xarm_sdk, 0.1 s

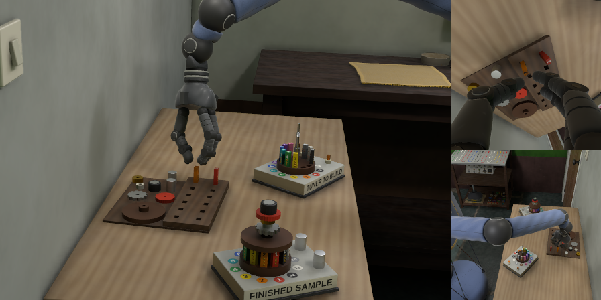R 903 -116 90, -1 32 -95, -80 57 20, 21, tips 0 -14 176, 15 21 179, -15 38 178. Base. Camera 789 1602 718, 2 -94 -33, -100 -3 4
arm.set_servo_cartesian([903.2, -116.1, 89.9, 168.4, 14.4, -128.7])
arm.set_gripper_position(118)
arm.move_thumb(0.0, -14.1, 176.5)
arm.move_index(15.2, 20.7, 178.5)
arm.move_middle(-15.2, 38.5, 178.1)
base.move(0.0, 0.0, 0.0)

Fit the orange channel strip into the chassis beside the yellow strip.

arm.set_servo_cartesian([903.1, -116.0, 86.4, 168.3, 14.4, -129.2])
arm.move_thumb(0.0, -14.2, 176.4)
arm.move_index(15.2, 20.8, 178.5)
arm.move_middle(-15.2, 38.6, 177.8)
base.move(-0.1, -0.1, 0.0)
